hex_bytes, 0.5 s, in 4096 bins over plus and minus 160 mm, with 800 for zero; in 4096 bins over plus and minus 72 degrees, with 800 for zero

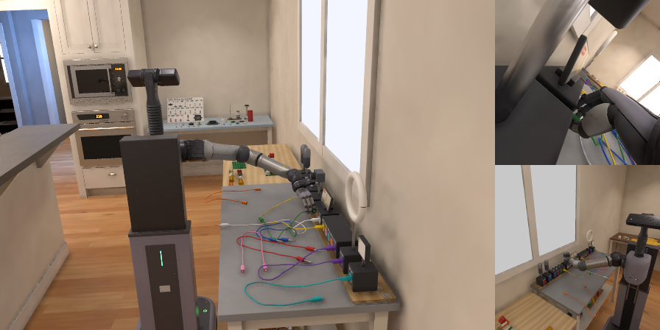R 263 730 1648, 25 90 -36, 7 -38 -92, 9, tips 11 28 104, 20 50 106, 3 49 107, -10 45 102. Base. Camera 1582, -1 29 96, 100 4 0

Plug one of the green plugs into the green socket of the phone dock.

79281B7E28007FC7FEFFF800800800800800800800800800800800800800800800
